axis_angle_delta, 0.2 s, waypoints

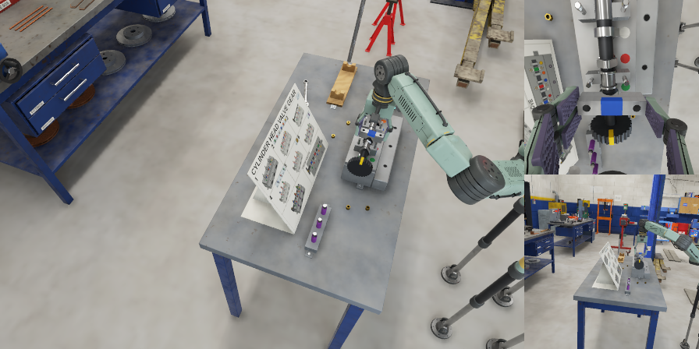R 699 42 212, 0 1 -100, -100 0 0, 75. Base. Camera 641 945 1107, 28 -53 -80, -90 -43 -3

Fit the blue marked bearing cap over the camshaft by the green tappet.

position: 0.4 -1.1 -0.9; rotation: -0.16 -0.08 0.98 2.8; gripper: 6.6
base: 0.0 0.0 0.0
